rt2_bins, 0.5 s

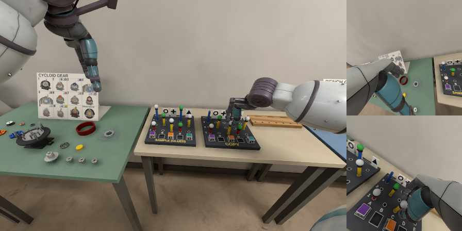R 565 -600 923, 0 0 -100, 83 -56 0, 24, tips 21 37 153, 34 82 154, 9 80 154. L 717 -41 1208, 0 0 -100, -100 0 0, 119, tips 22 14 152, 30 -130 154, 6 -130 154. Base. Camera 229 -45 1352, 71 -42 -56, -50 -86 0

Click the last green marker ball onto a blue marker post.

0 129 125 148 128 128 126 192 128 128 128 128 126 128 128 128 128 128 128 128 128 128 128 0 128 128 128 128 128 128 128 128 128 128 128 128
